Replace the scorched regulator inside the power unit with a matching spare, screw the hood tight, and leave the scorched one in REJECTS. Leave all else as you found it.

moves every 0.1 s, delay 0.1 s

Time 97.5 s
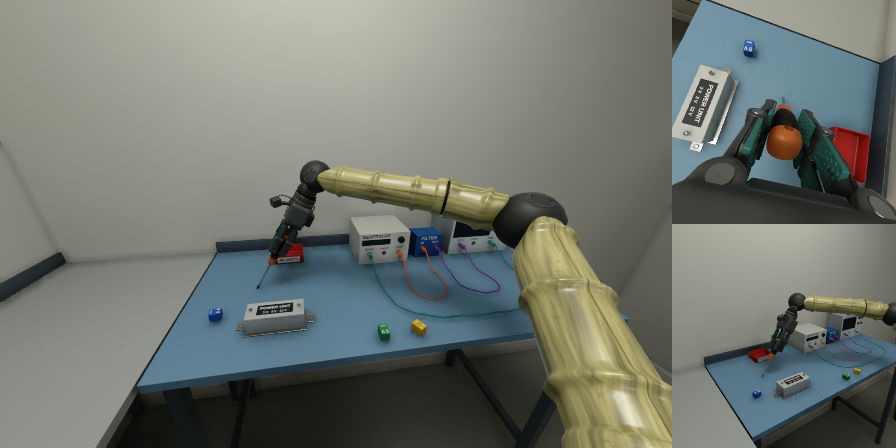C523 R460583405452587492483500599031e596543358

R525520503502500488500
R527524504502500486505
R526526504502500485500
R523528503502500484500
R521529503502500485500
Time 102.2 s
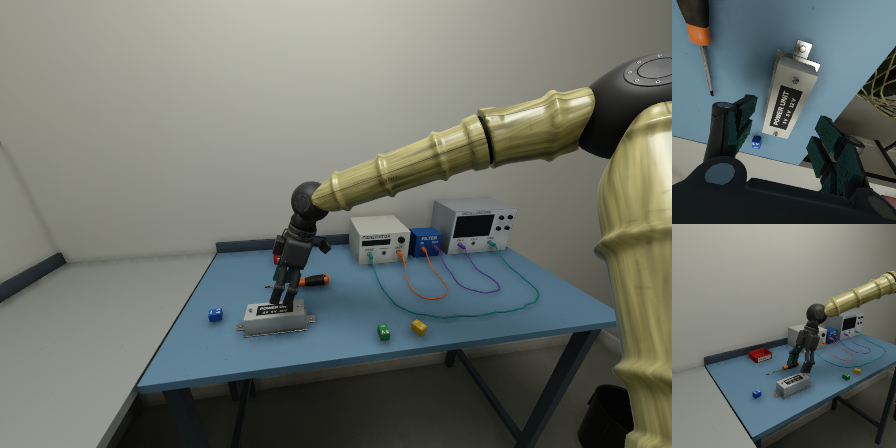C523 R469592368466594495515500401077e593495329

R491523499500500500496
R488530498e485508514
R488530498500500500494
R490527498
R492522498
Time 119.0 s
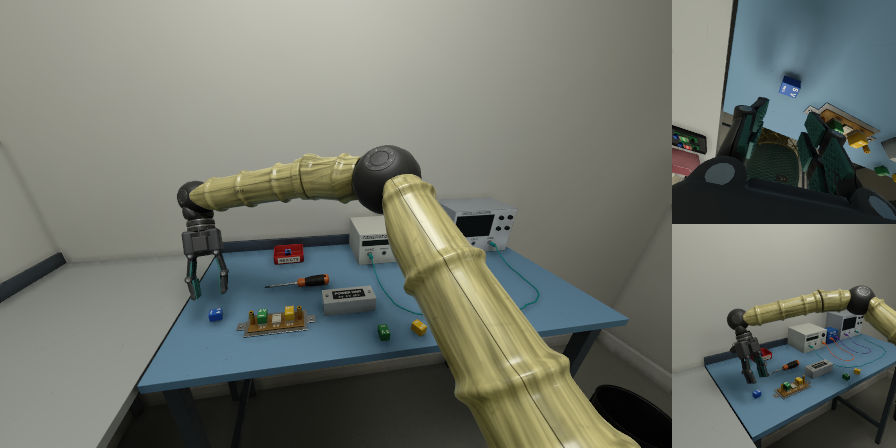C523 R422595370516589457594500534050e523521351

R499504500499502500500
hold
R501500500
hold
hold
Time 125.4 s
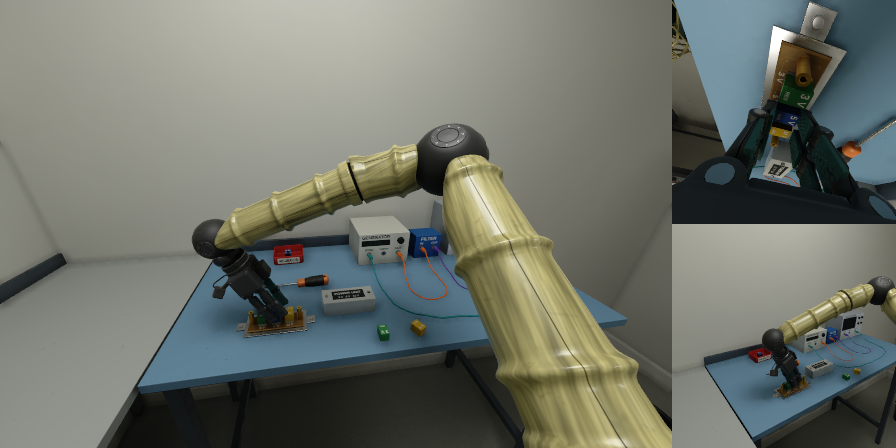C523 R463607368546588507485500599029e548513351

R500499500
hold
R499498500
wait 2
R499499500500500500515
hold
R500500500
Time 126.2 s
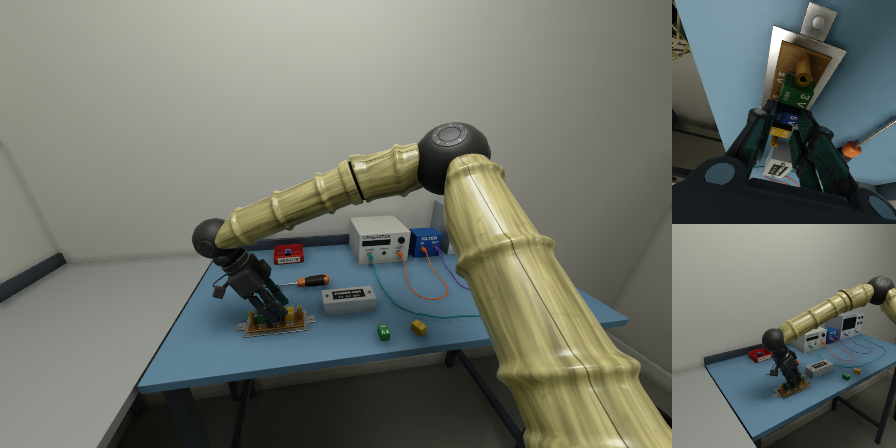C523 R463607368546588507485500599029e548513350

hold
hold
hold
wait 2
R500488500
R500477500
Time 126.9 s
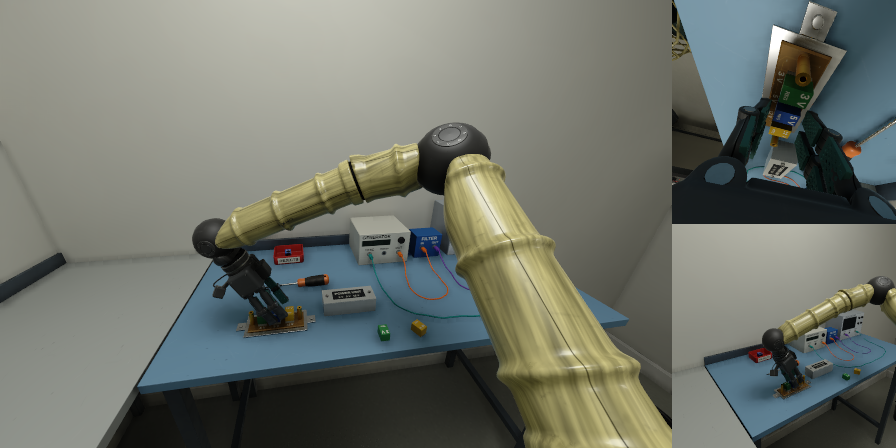C523 R463607368546588507485500599044e548513350

R502473500502504502500
R506475502504509504504
R514482504509521507500
R520487506513532511507
R524493507514539513500
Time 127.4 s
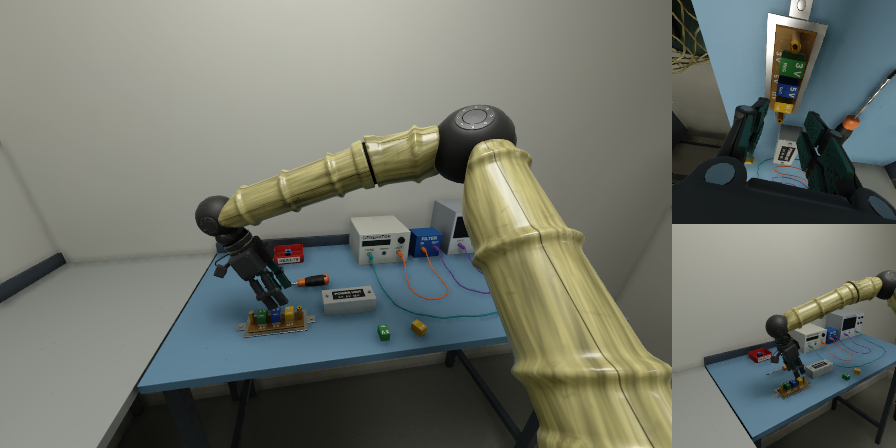C523 R466595369542591506501492600048e555506346

R526498508513541514503
R526500508511542513500
R525500508509542513504
R525500507507543513500
R525499507506543513503
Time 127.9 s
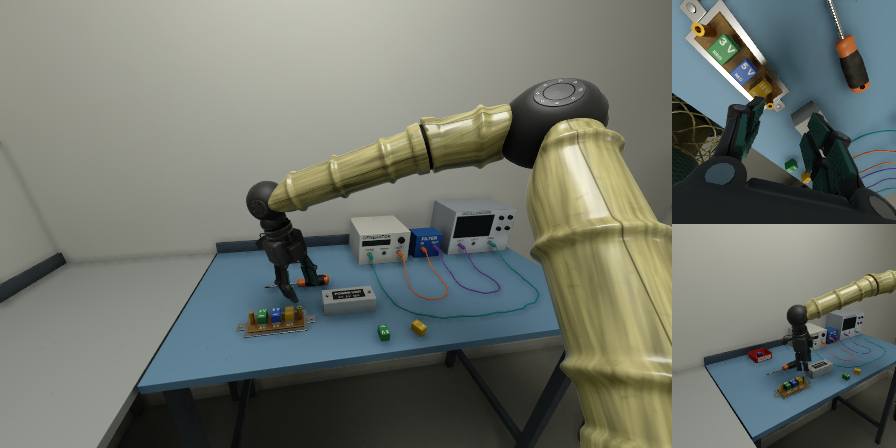C523 R480593373522598503573482566059e577499338

R525499508504543512500
R525499508502543512503
R525500508500544511500
R525500507498543511504
R524499507496543511500
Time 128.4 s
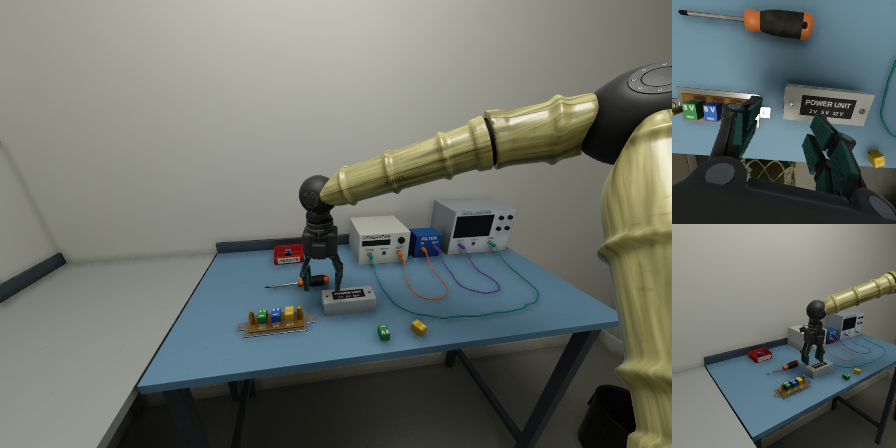C523 R494593377500600500599500488065e597497329

R525499507494543511503
R525500507492543510500
R525500507490542510503
R523499507489539509500
R521499507489536508500
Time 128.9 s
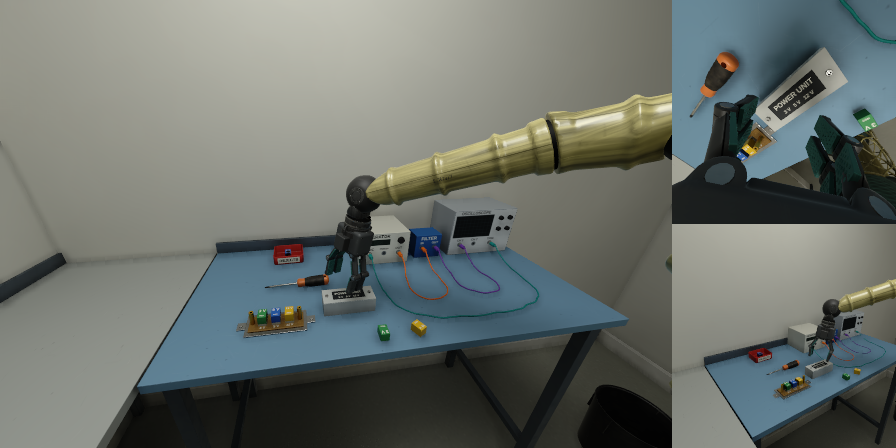C523 R507593382478597496557510418075e615498319

R516499505491527506500e518506491
R510500503494517503500e516511497
R505500502497508501500
hold
R499500499500500500500
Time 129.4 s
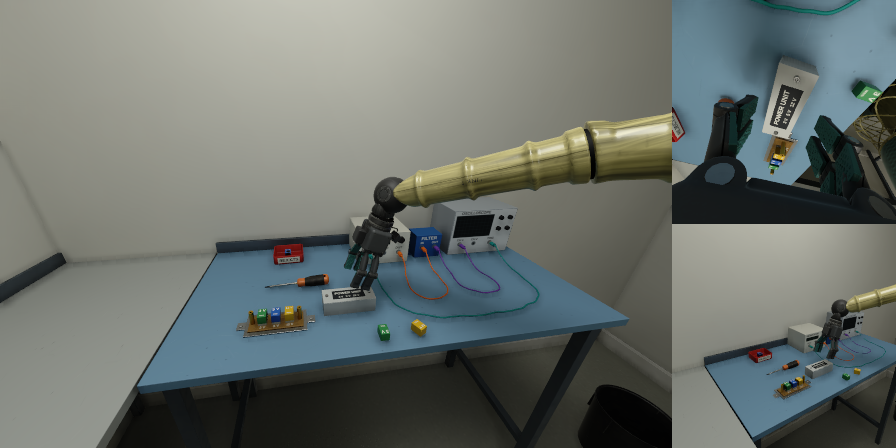C523 R515593384466594495515500401075e624501315

hold
hold
hold
R495510499
R491522498500500500497
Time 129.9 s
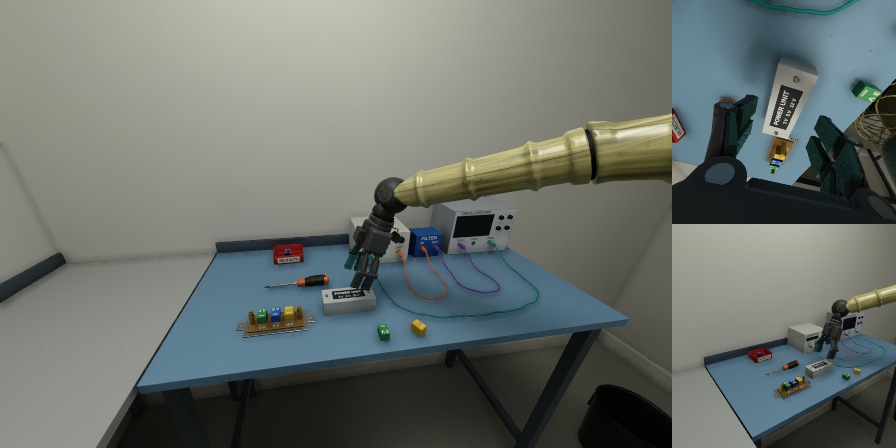C523 R515593384466594495515500401075e624501315

R489530499
R489530499500500500495
R490527498
R492521498
R496511499
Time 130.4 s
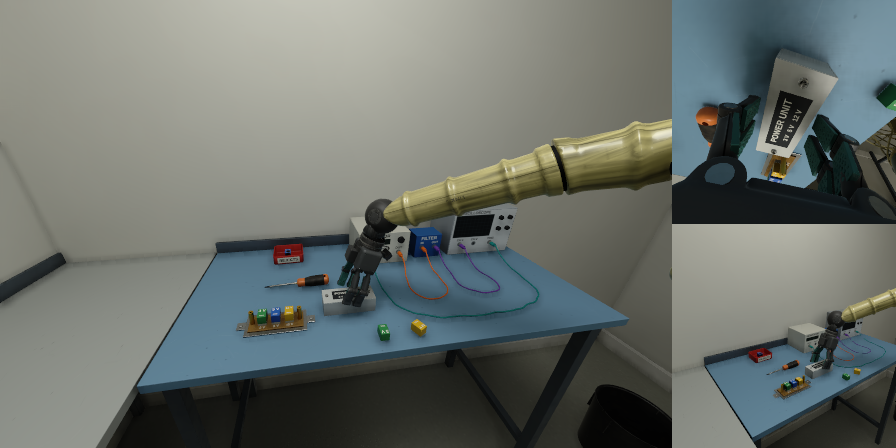C523 R510607383466594495515500401070e618503322

hold
R500500500
R500500500500500500482
hold
hold
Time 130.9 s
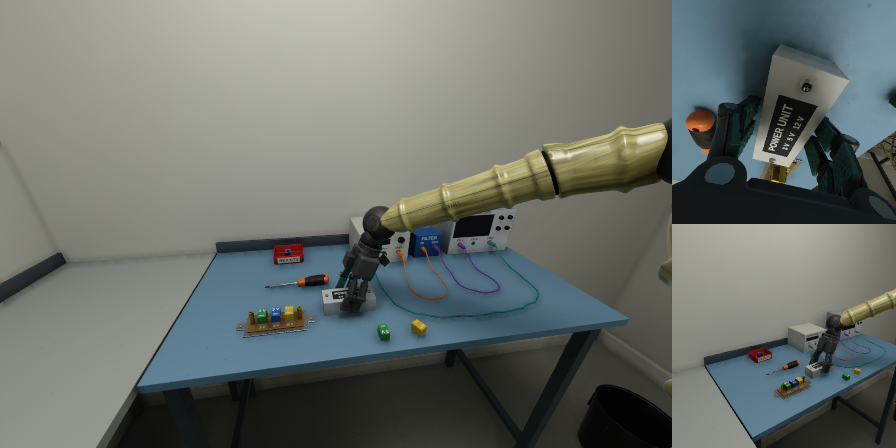C523 R509610383466594495515500401069e617504324

hold
R499500500500499500494
R499500500500500500493
R500500500500500500504
hold
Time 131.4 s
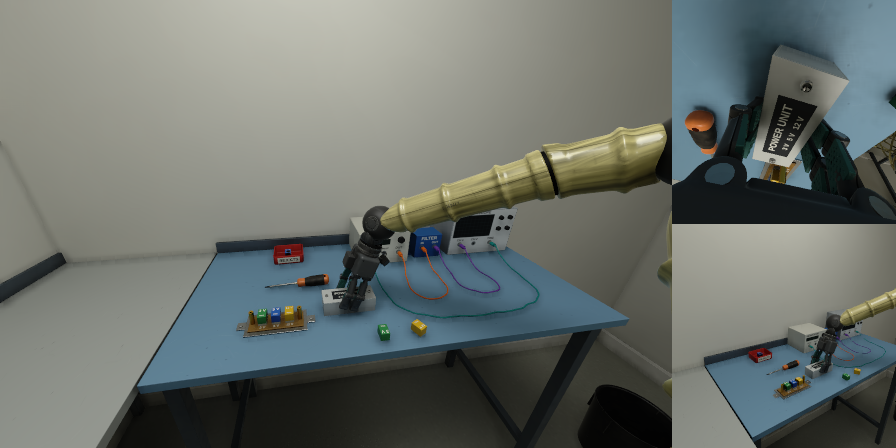C523 R509610383466594495516500401055e617504324

hold
hold
hold
R499487500
R499475500
R499465499
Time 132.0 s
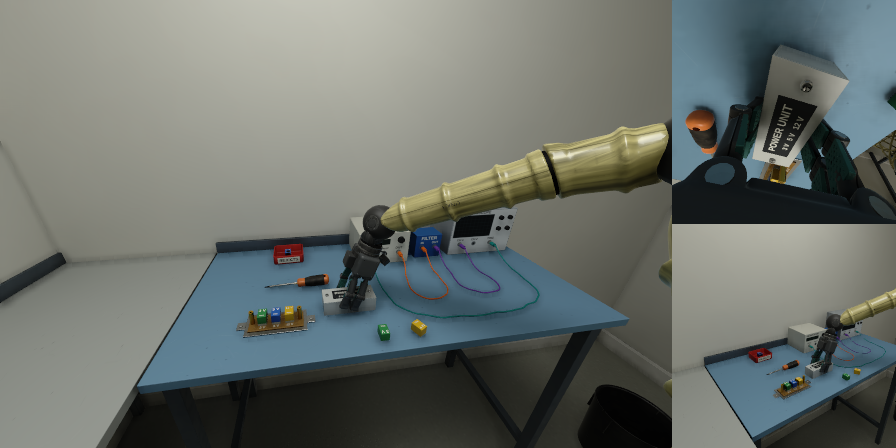C523 R509609383466594494516500401056e618504323

R497463498
R489468496
R478478493
R461488488
R448495483
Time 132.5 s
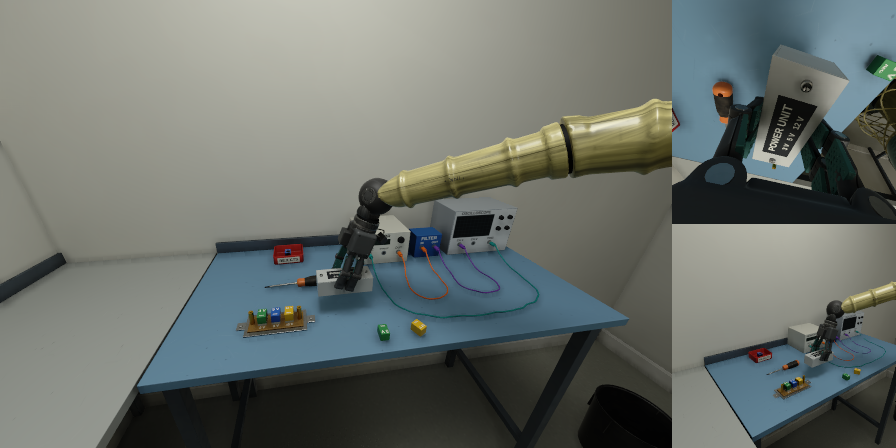C523 R504592381466594494516500401056e616498318

R442499480
R443500480
R443499481
R447500483
R460506486500501501500
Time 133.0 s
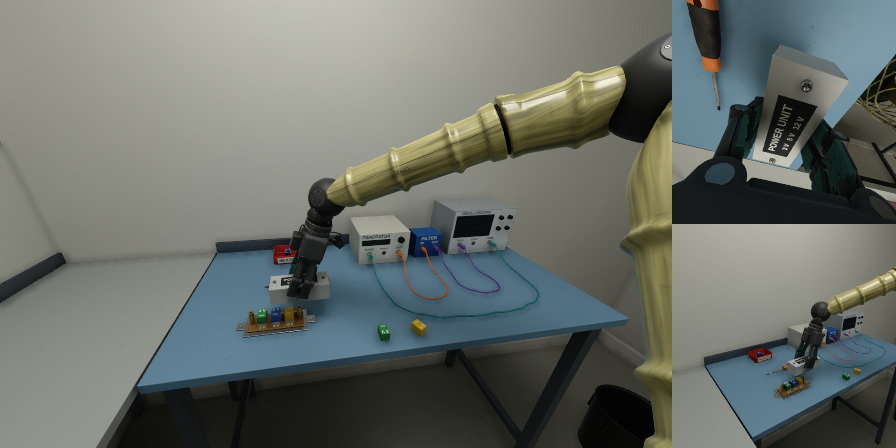C523 R475591371467594494516500401056e592489323

R475513491
R489521496
R497527499
R500527500
R500522500
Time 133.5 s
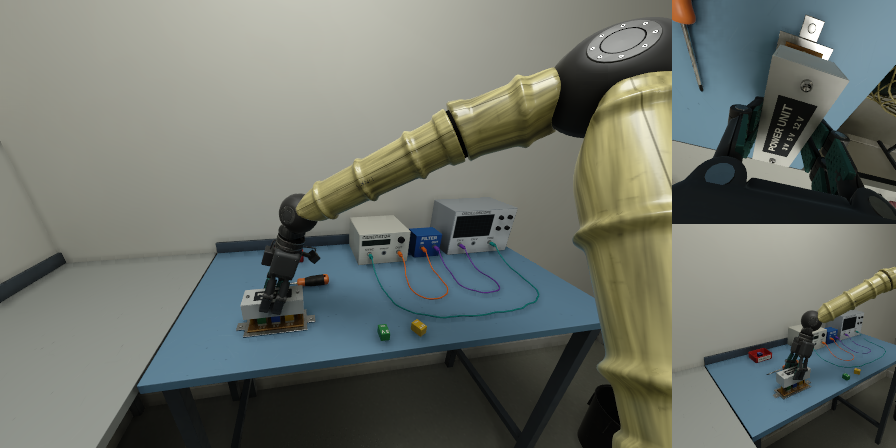C523 R462600367466594494515500401056e579489328

R500512500
hold
hold
hold
hold
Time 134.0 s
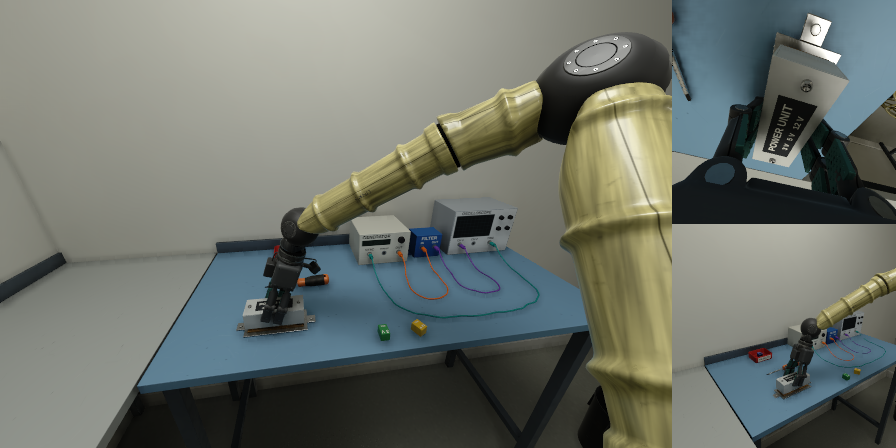C523 R462606367466594495515500401056e577491330

R500501500
R500502500
R500503500
R500503500
R500502500
R500502500
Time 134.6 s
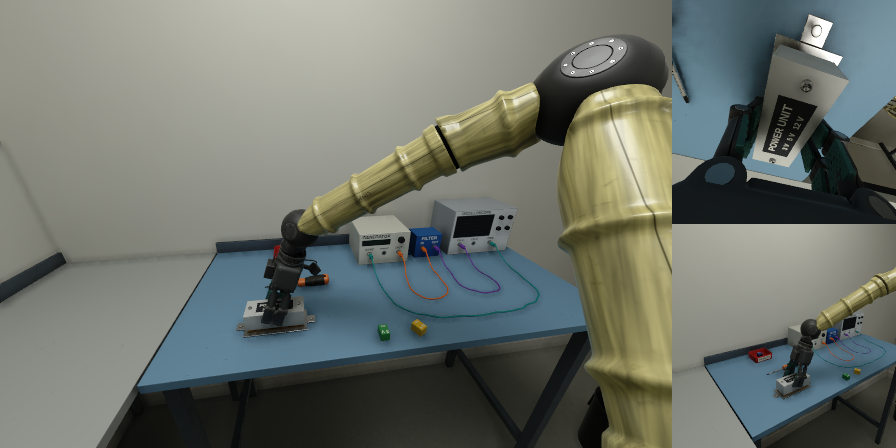C523 R462607367466594495515500401056e577491331

hold
hold
hold
R500501499
R500503499
R500503500
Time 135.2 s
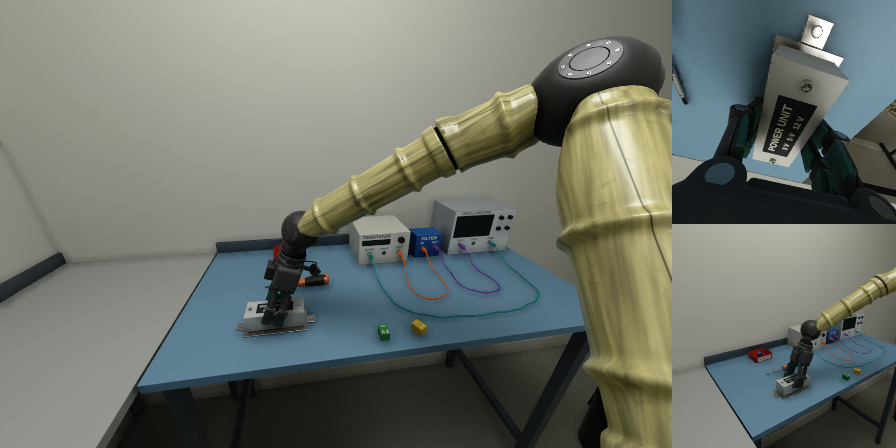C523 R462608367466594495515500401056e577491331

R500502500
hold
hold
R499500500500500500518
hold
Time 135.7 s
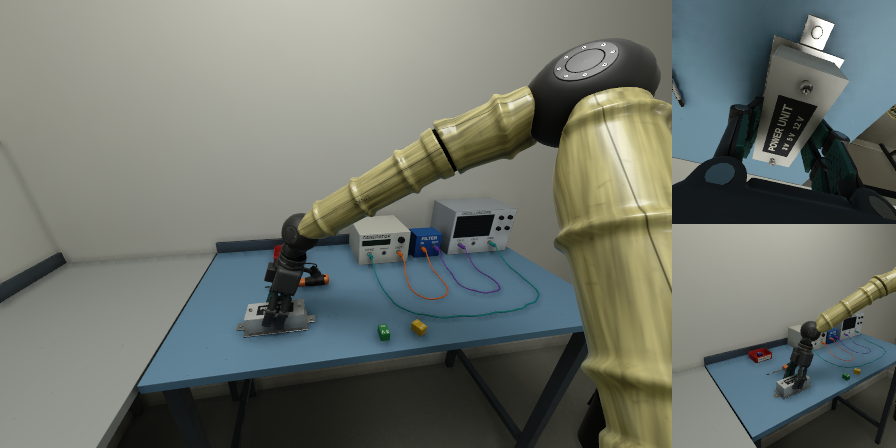C523 R462610367466594495515500401056e576492331

hold
R500500500
hold
hold
hold
R500489499
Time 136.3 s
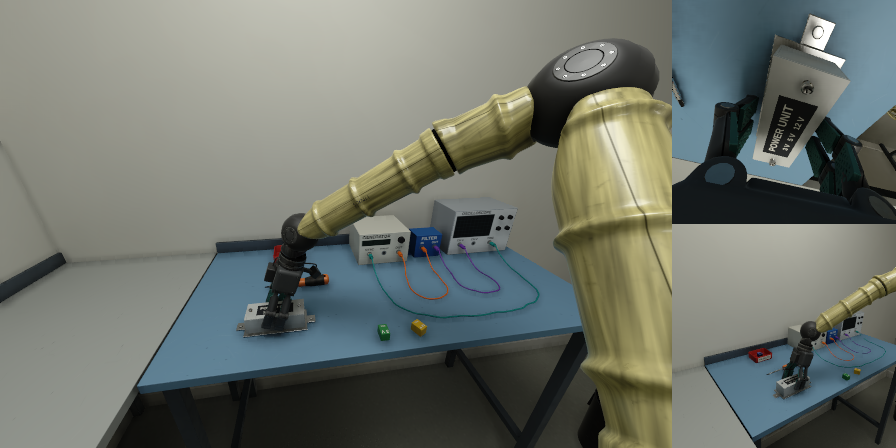C523 R462610367466594495515500401074e576492331

R501478500
R503471504502500499500
R507470510504500498496
R515477523508501496500
R524486535511502494493
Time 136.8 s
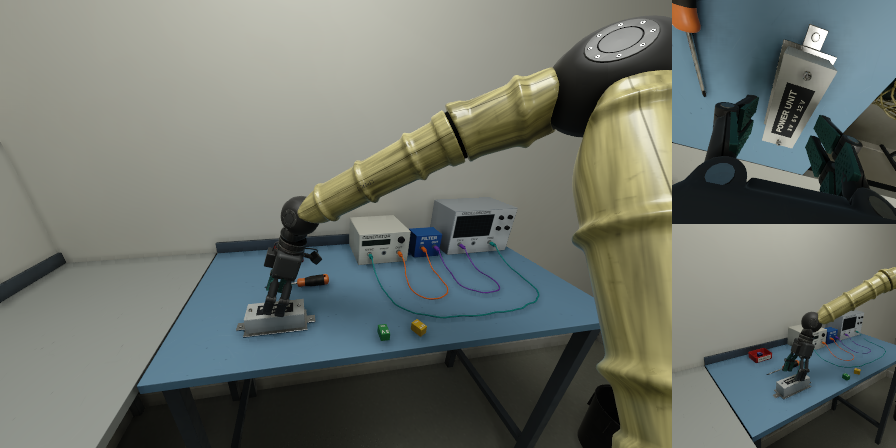C523 R464598369468595497515502401072e579488326

R529492542513502493500
R530494544515502492497
R529495542515502492500
R527496538514502493500
R521497529511501494500
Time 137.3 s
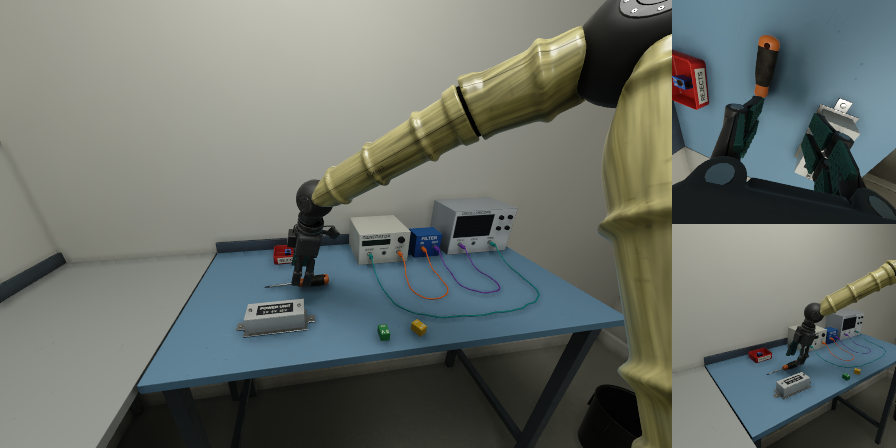C523 R479593391479595521514524404062e576480318

R513498520507501496500
R506499510504501498500
R502500503
hold
hold
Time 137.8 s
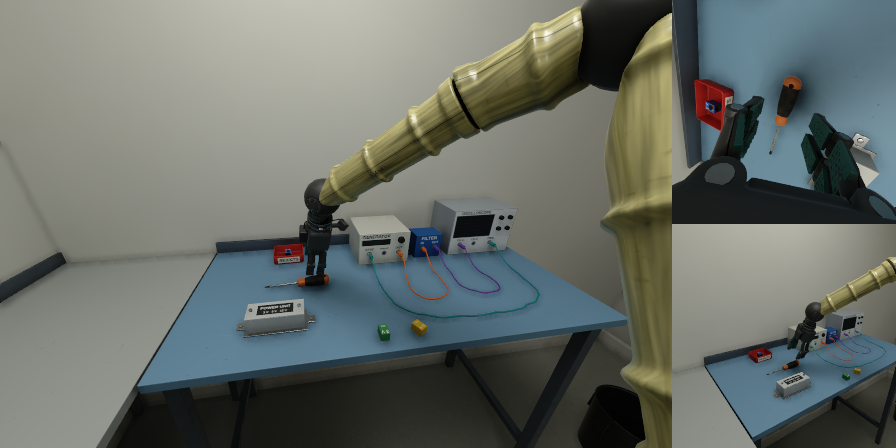C523 R485592400485593533514535407062e572477314

hold
R498508504495500497496
R497517509489501495492
R495528515483501493500
R494532517480501492497
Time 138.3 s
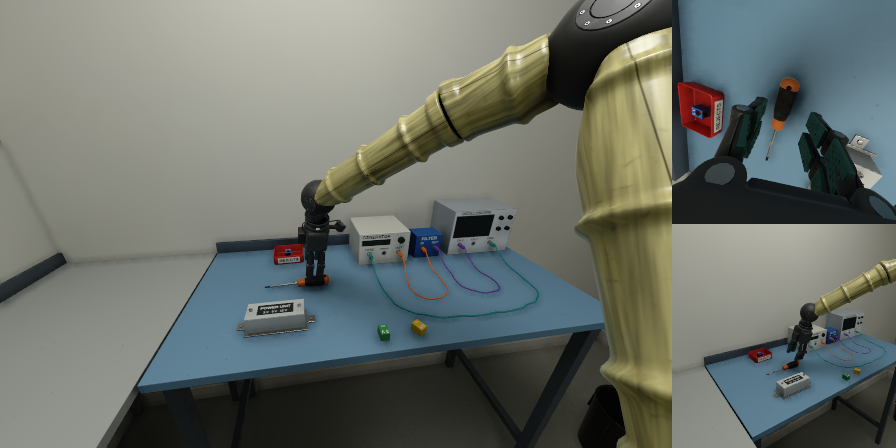C523 R484597403491597522515523404054e571481320

R495531513483501493500
R496528508489501495497
R498524503
R499520500499500499481
R500511500
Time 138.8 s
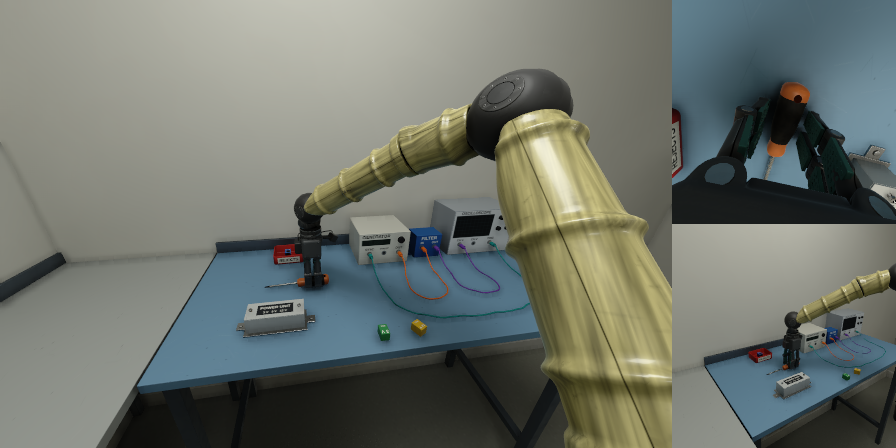C523 R482613408500600500514500401045e563497338

R500504500
R500502500500500500494
hold
hold
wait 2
R500491500
